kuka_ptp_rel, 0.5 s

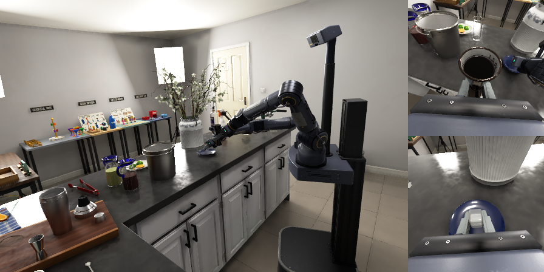R joints 6 93 75 53 35 -73 75, 770 -55 956, 72 -25 -64, -33 -94 0, 25. L joints 42 27 54 109 84 -26 64, 590 218 1115, 78 -11 -62, -14 -99 0, 23. Torso joints 578. Base. Camera 188 1431 1466, 36 -90 -25, -93 -35 -8

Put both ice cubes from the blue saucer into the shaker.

R: PTP_REL {A1 6.11, A2 -4.53, A3 2.11, A4 24.65, A5 0.60, A6 -16.22, A7 7.72}
R: GRIP(21.9)
L: PTP_REL {A1 -0.02, A2 0.09, A3 -0.05, A4 0.00, A5 -0.19, A6 0.00, A7 0.13}
L: GRIP(0.1)
